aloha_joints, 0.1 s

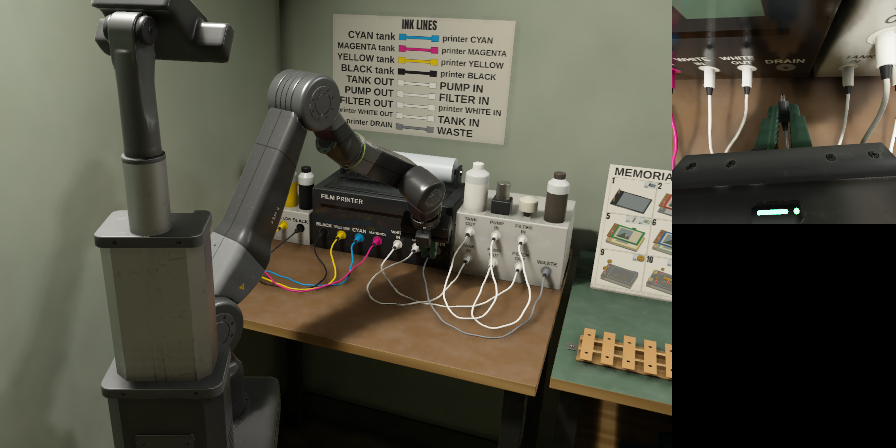R joints 45 43 73 20 38 -38, 512 -469 72, 47 -17 -87, -34 -94 0, 12. Torso joints 365. Camera -968 -224 737, 93 -1 -37, -1 -100 0
[0.780, 0.756, 1.277, 0.351, 0.656, -0.658, 0.11, 0.365]

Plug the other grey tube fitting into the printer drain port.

[0.755, 0.791, 1.261, 0.296, 0.614, -0.542, 0.00, 0.365]
